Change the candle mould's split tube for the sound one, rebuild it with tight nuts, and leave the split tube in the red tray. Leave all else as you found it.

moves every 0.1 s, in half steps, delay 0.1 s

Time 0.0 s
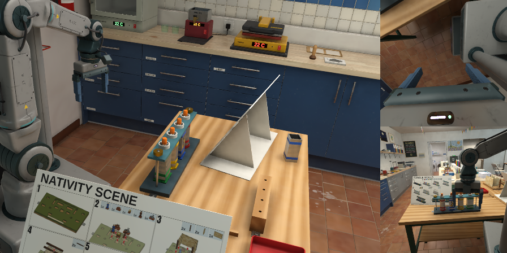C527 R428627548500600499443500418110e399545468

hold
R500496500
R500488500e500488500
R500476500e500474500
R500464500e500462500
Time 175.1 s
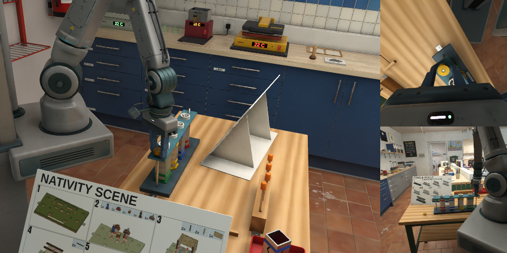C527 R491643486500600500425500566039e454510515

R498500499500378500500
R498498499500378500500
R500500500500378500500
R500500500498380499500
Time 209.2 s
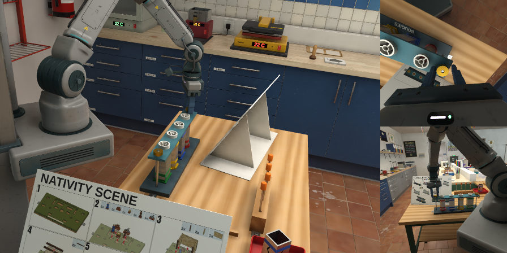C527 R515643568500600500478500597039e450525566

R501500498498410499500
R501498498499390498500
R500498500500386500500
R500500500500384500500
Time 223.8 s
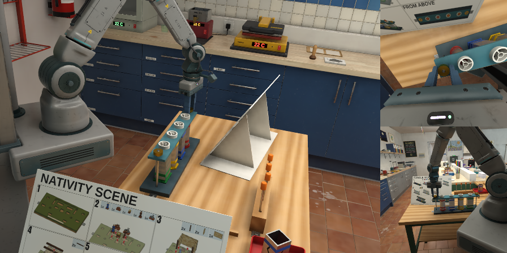C527 R515644567501600500444500417028e460519545

R498500499502614501500
R498500499500616500500
R498500499500616500500e484506529
R498500499500616500500
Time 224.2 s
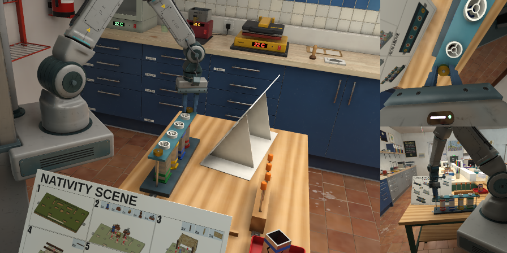C527 R515644567500600500401500488028e457521552

R498500501500616500500
R498500501500614500500
R500500500500614500500
R500500500502616501500
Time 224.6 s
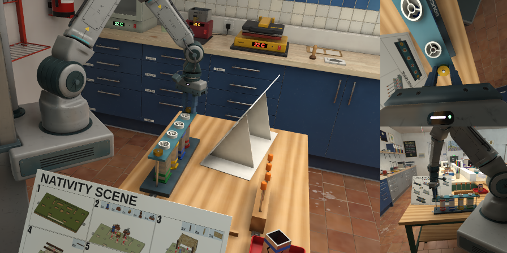C527 R515644567500600500433500574028e452523561

R500500500502608501500
R500500500499568502500
R500500500499526502500
hold
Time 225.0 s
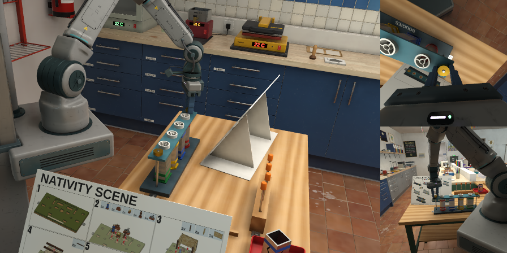C527 R515644567500600500478500598028e449526566

hold
R500500500500498500511
hold
hold
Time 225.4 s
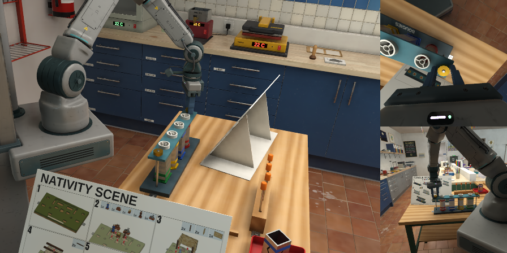C527 R515644567500600500478500598039e449526567

hold
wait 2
R500500500500492500500
R500500500500454500500
R500500500500410500500
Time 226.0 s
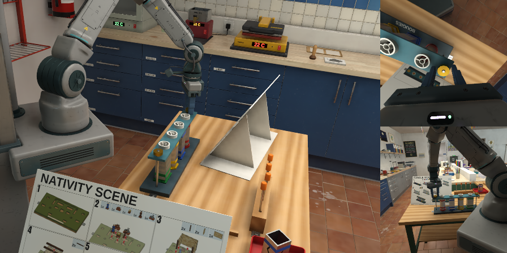C527 R515644567500600499472500596039e450526566

R501500498500390500500
R501500498501386498500
R500498500500384500500
R500498500500384500500
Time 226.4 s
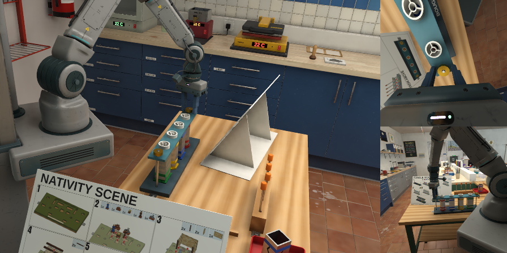C527 R515644567500600500407500537039e454522558

R500500500500384500500
R500500500500384500500
R500498500500386500500
R500500500500386500500
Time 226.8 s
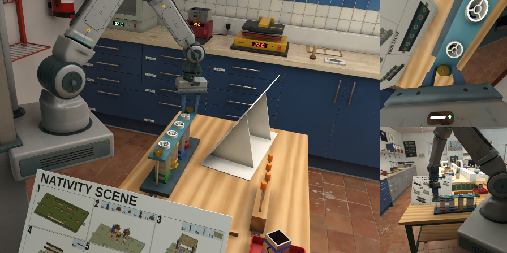C527 R515644567500600500407500464039e457520552

R498500499500384500500
R500500500500384500500
R500500500500386500500
R500500500500386500500
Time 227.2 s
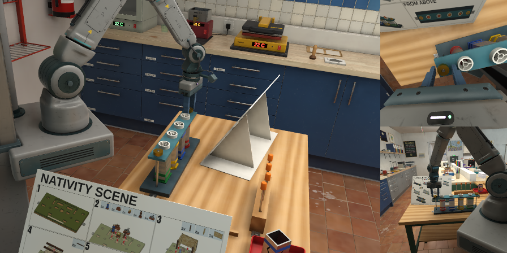C527 R515644567500600500465500406039e460519545

R501500498500384500500
R501500498500384500500
R500500500500386500500
R500500500498386499500e520502464
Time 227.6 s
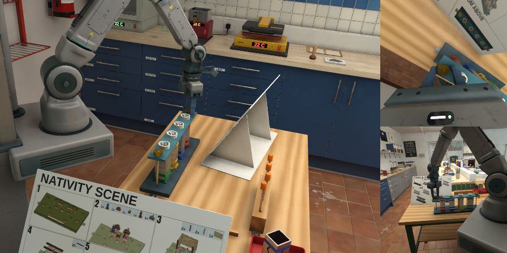C527 R515644567500600500557500418039e465519536

R500500500498384499500
R500500500500384500500
R500500500500386500500
R500500500500386500500
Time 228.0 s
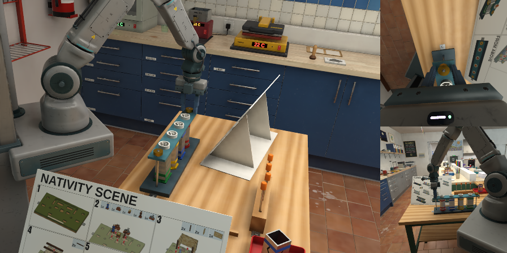C527 R515644567500600500598500478039e468520531

R500500500500384500500
R500500500500384500500
R500500500500386500500
R500500500500386500500
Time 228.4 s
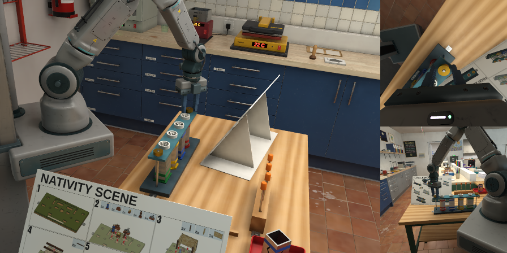C527 R515644568500600500581500559039e472521524

R501500498500384500500
R500500500500384500500
R500502500500384500500
R500500500500386500500
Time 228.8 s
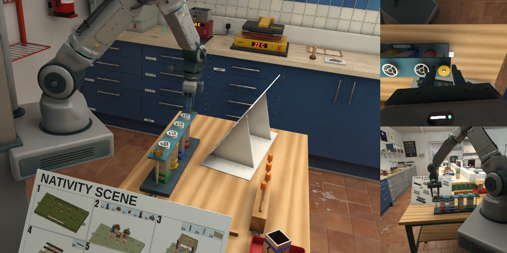C527 R515644568500600500509500600039e477524516

R500500500500386500500
R500500500500392500500
R500500500500432500500
R500500500500474500461
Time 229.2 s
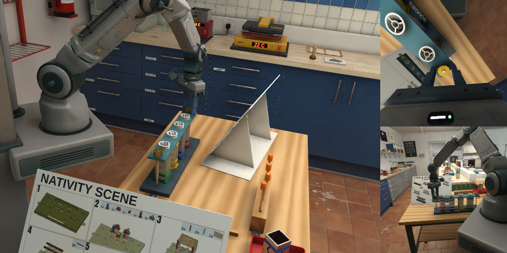C527 R515644568500600500434500575039e482530507

hold
hold
hold
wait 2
R500500500500510500500
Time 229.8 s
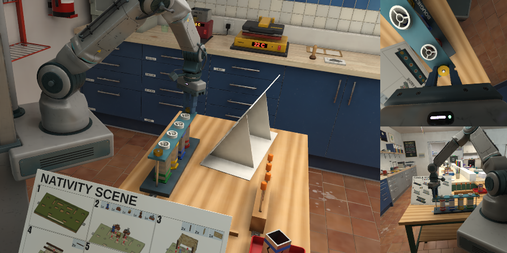C527 R515644568500600500432500573027e482530507

R500500500500550500500
R500500500500592500500
R500500500500614500500
R500500500500620500500
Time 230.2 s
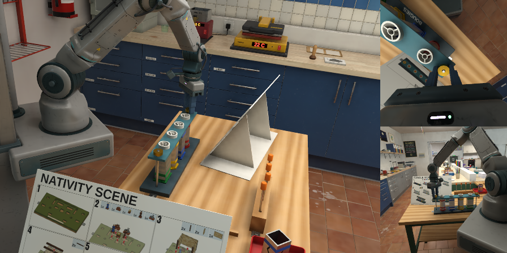C527 R515644568500600500461500592027e480527511

R500500500500620500500
R501500498500618500500
R501500498500620500500
R501500498500620500500
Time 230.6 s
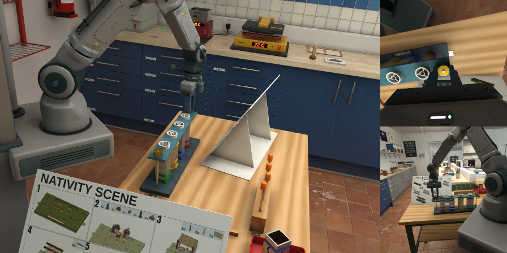C527 R515644568500600500546500589027e475523519

R501500498500620500500
R499500498500618500500
R499500498500618500500
R499500498500620500500
